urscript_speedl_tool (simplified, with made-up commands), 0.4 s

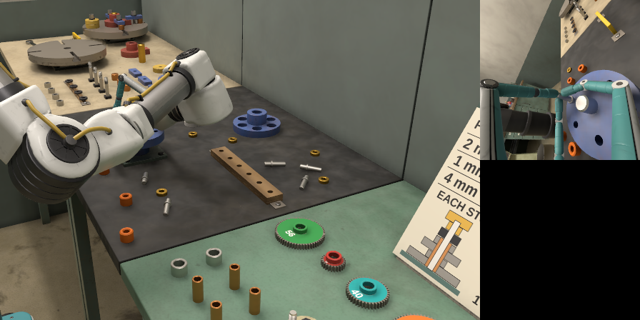R -289 443 1111, -80 32 50, 28 95 -17, 7, tips 0 -10 165, 9 4 167, -9 3 167. Base. Camera 524, 0 44 90, 100 -1 0

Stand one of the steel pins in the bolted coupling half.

speedl(in_tool([0.001, -0.009, -0.003, 0.00, 0.00, 0.00]), a=5)
rq_move(249)
set_thumb([0.000, -0.006, 0.001])
set_index([0.016, 0.002, 0.008])
set_middle([-0.016, 0.002, 0.007])
set_base([0.000, 0.000, 0.000])
